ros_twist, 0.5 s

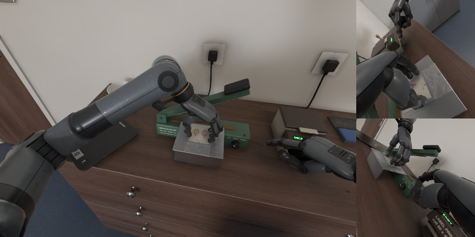R 448 -205 937, 31 30 -90, 67 61 43, 0, tips 35 77 94, 29 110 121, 6 40 65, -13 37 59. L 502 30 930, 0 0 -100, 0 100 0, 51, tips 17 -13 124, 26 -79 125, 6 -82 124, -15 -76 121. Camera 131 18 1324, 73 16 -67, 22 -98 0

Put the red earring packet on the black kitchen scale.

right_twist: {linear: {x: 0.000, y: 0.000, z: 0.000}, angular: {x: 0.00, y: 0.00, z: 0.00}}
right_gripper: {position: 0.000}
right_thumb: {thumb_x: 0.000, thumb_y: 0.000, thumb_z: 0.000}
right_index: {index_x: 0.000, index_y: 0.000, index_z: 0.000}
right_middle: {middle_x: 0.000, middle_y: 0.000, middle_z: 0.000}
right_ring: {ring_x: 0.000, ring_y: 0.000, ring_z: 0.000}
left_twist: {linear: {x: -0.058, y: 0.065, z: 0.070}, angular: {x: 0.00, y: 0.00, z: -0.03}}
left_gripper: {position: 0.035}
left_thumb: {thumb_x: 0.001, thumb_y: -0.012, thumb_z: -0.002}
left_index: {index_x: -0.002, index_y: 0.007, index_z: -0.002}
left_middle: {middle_x: 0.000, middle_y: 0.004, middle_z: -0.001}
left_ring: {ring_x: 0.000, ring_y: 0.000, ring_z: 0.000}
